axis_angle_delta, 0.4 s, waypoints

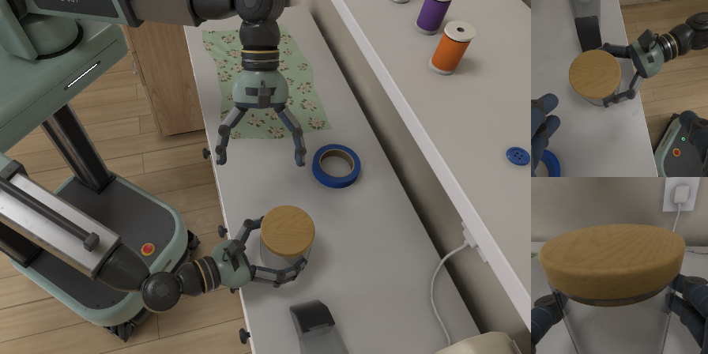R 715 73 864, 51 84 -21, 85 -52 0, 92, tips 0 -57 146, 12 51 147, -12 52 147. L 627 129 1022, 29 -46 -84, -84 -54 0, 119, tips 0 68 145, 12 -67 147, -12 -67 147. Camera 831 -211 1550, -28 48 -83, 86 51 1

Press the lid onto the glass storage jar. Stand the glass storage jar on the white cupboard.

right position: 0.0 0.0 -0.1; gripper: 10.8; thumb: 0.0 -0.9 0.0; index: 0.0 1.2 0.0; middle: 0.0 1.2 0.0
left position: 0.0 0.0 0.0; gripper: 11.9; thumb: 0.0 0.1 0.0; index: 0.0 0.0 -0.1; middle: 0.0 0.0 0.0
